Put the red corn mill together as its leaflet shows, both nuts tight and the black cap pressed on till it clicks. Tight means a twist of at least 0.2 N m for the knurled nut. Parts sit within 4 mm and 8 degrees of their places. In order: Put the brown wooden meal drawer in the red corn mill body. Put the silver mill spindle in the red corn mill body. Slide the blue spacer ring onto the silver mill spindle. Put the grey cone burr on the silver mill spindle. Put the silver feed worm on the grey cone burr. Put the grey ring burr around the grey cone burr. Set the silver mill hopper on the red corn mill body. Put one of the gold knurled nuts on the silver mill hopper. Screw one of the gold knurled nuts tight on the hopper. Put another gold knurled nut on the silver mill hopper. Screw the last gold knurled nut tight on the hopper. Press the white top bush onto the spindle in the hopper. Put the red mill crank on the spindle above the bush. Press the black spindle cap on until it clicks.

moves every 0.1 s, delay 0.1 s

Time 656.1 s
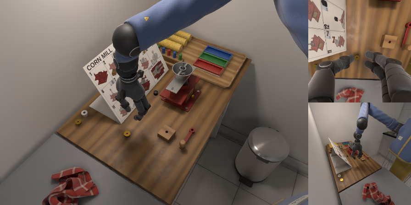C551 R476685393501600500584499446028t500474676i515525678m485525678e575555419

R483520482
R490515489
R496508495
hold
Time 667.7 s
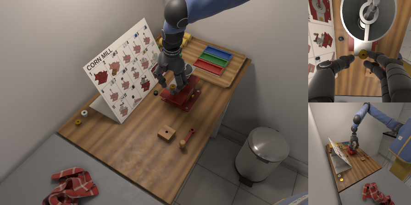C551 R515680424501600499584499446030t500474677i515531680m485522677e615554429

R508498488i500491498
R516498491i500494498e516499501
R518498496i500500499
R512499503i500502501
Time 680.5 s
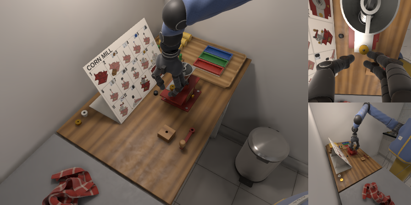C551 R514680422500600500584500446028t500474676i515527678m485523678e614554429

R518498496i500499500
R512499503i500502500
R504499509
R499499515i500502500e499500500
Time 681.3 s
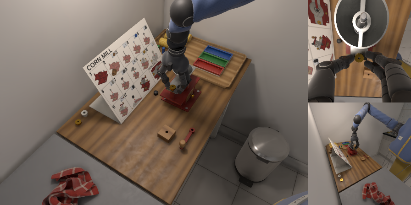C551 R519680426500600499584500446028t500474677i515524678m485524678e621554430

hold
hold
hold
R499500500499496499500t500502499m500499500
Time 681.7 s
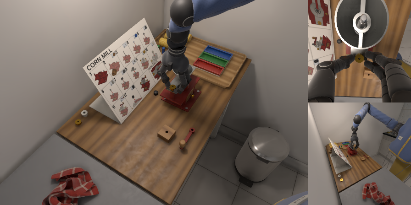C551 R519680426500600500584500446027t500474677i515524678m485524678e621554430

R498500500499490498500t500505499i500498500m500497500
R497499499499481498500t500501500i500500501m500499500
R498498498500474499500t500503499i500498499m500498499
R500499498500470500500t500498500i500499500m500501500e494491495
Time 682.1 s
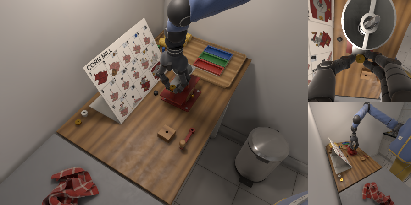C551 R518680427502600498591498460023t500477676i515523678m485522678e618553429

R501499498500471500500t500503500i500496500m500497500
R500498498500483500500t500498501m500497501
R500498498500497500500t500498501i500496501
R500499499500506500500t500499500i500501500m500501500
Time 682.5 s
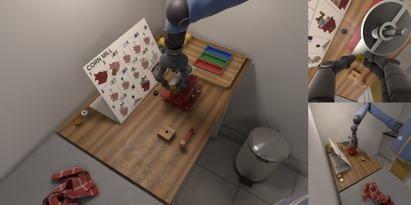C551 R519680426503600499600497496020t500478676i515521678m485520678e616550427

R500499499500513500500t500506499i500497499m500497499
R500499499501527500500t500512496i500493497m500493497
R500499500501541500500t500514495i500490496m500490496
R501498500500547500500i500491497m500492497e506514507
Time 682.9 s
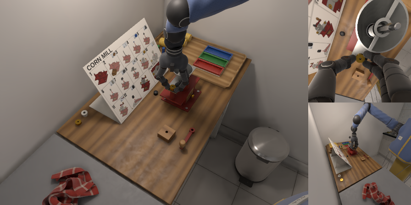C551 R518680427502600499597497474017t500479676i515518677m485518677e617552428

R501498500500548500500
R501498499500547499500
R501498499500544499500e505512505
R501498499500528500500
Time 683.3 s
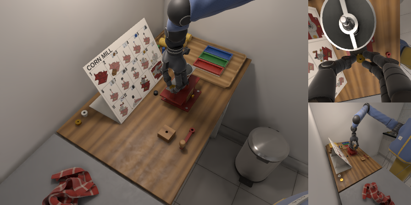C551 R519680427501600497557497418015t500480676i515518677m485517677e620558431

R500498498501511500500
R500498498t500511496i500493498m500493498
Rt500512496m500492498
Rt500510497i500494498m500493498
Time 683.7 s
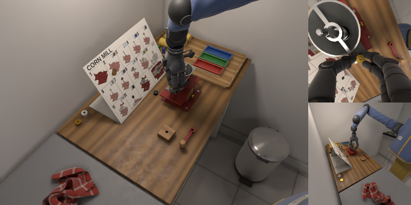C551 R519680427501600498534498406015t500480676i515517677m485518677e621559432

R500498499500499500500t500504499i500498499m500497499
R500498499500497500500t500499500i500501500m500501500
R500499498500493500500t500498500i500502500m500502500
R500499498500488500500
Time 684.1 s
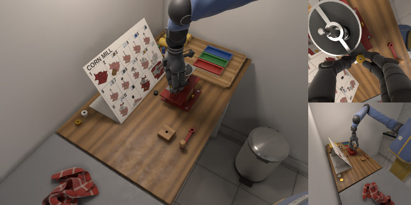C551 R519680427501600497538497407018t500478676i515519678m485519678e621559431

R499499498500474500500
R499499498500460500500e493492496
R499498498500453500500t500500499
R499498497500450500500e492488494
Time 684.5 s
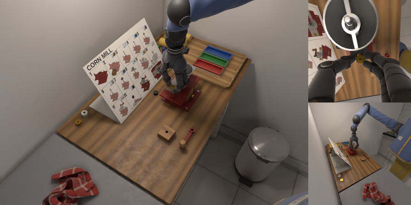C551 R519680427502600498574497433020t500477676i515520678m485520677e619556430

R499499498500452500500
R500499498500457500500t500500501i500499501m500499501
R500498498500473500500t500502501i500497500m500497500
R500498499500492500500t500501500i500498500m500499500
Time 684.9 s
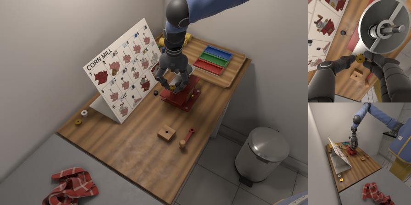C551 R518680426503600500600497495020t500477676i515519678m485519678e616551428

R500499499500505500500t500506498i500495498m500495498e500502501
R500499499500511500500t500508496i500494497m500494497e500502501
R500498499500524500500t500506498i500495498m500495498
R500498500500539500500t500508497i500494498m500494498
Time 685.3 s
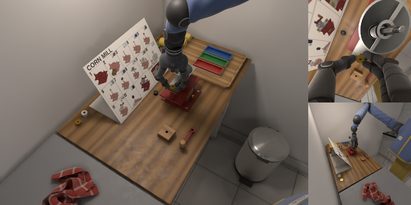C551 R518680427503600499599497484016t500479675i515517677m485518677e616551428

R501498500500546500500t500507498e507514507
R500498499501548500500i500496499m500493498
R500498498501548499500
R500498498500546500500t500508497m500491497e506514506
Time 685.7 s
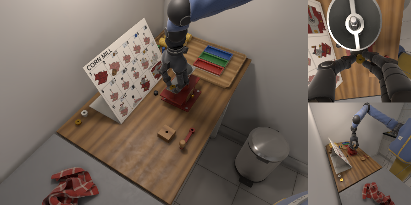C551 R519680427501600498567498426016t500479675i515515677m485519678e619556430

R499498498500532500500t500510497i500495499m500490497
R499498498500514500500t500511496i500495498m500489496
Rm500488496
hold
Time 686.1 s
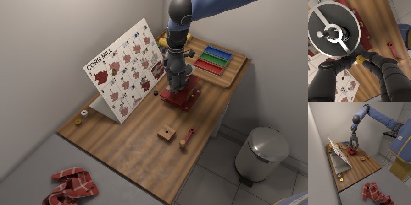C551 R519680427501600497534497406014t500480675i515514677m485519678e621559432

R500499499
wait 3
R499498498
R500499499
R500499499
hold
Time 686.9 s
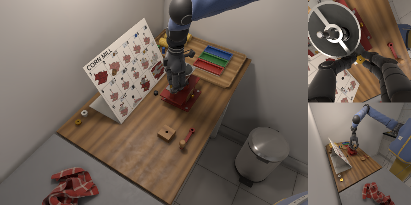C551 R519680427500600497535497406014t500480675i515514676m485519678e622559432

hold
R499498498500499500500t500506498i500498500m500492498
R498498498500497500500t500501500i500499500m500499500
R498498498500494500500t500499500i500501500m500501500
R498499497500489500500t500497500i500502500m500502500
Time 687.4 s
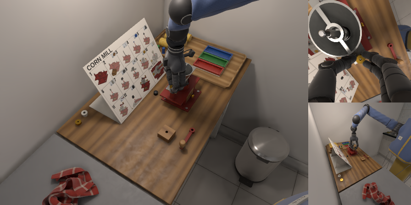C551 R519680427501600497538497408015t500479676i515515677m485520678e622559432

R498499497500475500500
R498499497500462500500e493491496
R498498497500456500500
R499498497500456500500i500499499
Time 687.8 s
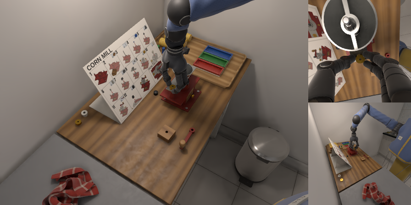C551 R519680427502600497578497438021t500477676i515519678m485522678e618555430

R500499499500459501500e495491495
R500499499500464501500t500498501i500501500m500496500
R500498498500478500500i500502501m500495500
Rm500495500
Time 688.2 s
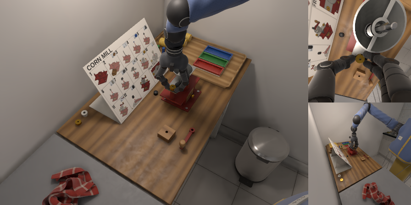C551 R519680427502600499598497481021t500476676i515519677m485520678e617552428

Rm500494500
Rt500504499i500497499m500496499
Rt500512496i500491497m500491496
R499499499t500519492i500486494m500486493
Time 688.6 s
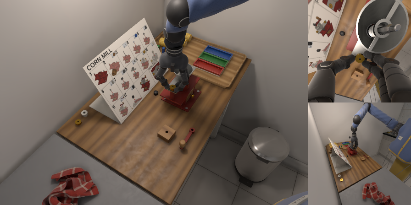C551 R519680427503600499599497483019t500477676i515519678m485517679e617551428

Ri500488496m500486494
Rt500511496i500492498m500489496
hold
Rt500513495i500490496m500487495
Rt500515494i500489495m500486494
Rt500511496i500492497m500489496
R500498499501501500500t500514495i500490497m500487495
R500498499501505500500t500516494i500488496m500485494
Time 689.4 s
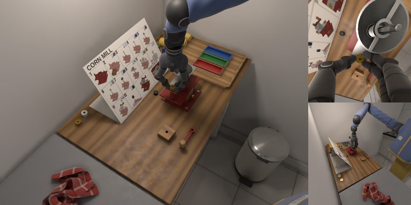C551 R519680427503600499599497483015t500479675i515516677m485517678e617551428

R499498499500509500500t500517493i500488495m500484494
R499498499500511500500t500512496i500492497m500488496
R500498499500512500500t500513495i500491496m500487495
R500498499500512500500t500515494i500489496m500485494
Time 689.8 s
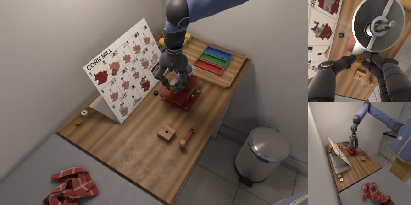C551 R519680427503600499596497473015t500479675i515516677m485517678e617552428

R500499499500512500500t500517493i500488495m500484493
R500499499501512500500
R500498499501512500500
R500498499500509500500
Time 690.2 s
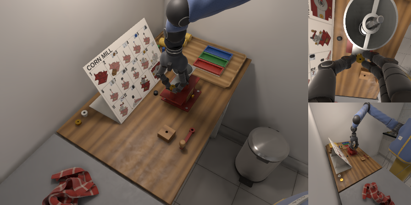C551 R519680427502600499589497455014t500479675i515516677m485516678e618554429

R500498499500506500500
R500498499500505500500
R500498499500504500500e500500500
R500498499500504500500
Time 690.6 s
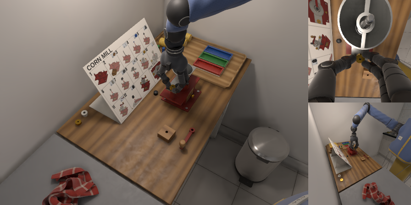C551 R519680427502600498585497448014t500479675i515515677m485516678e618555430

R500498499500505500500
R500498499500505500500
R499498498501504500500
R499498498501504500500
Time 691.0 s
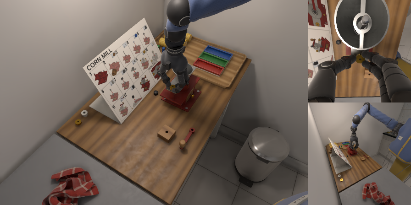C551 R519680427502600498582497443014t500479675i515515676m485517678e619555430

R499498498500505500500
R499498498500505500500
R499498498500505500500
R499498498500507500500i500491497
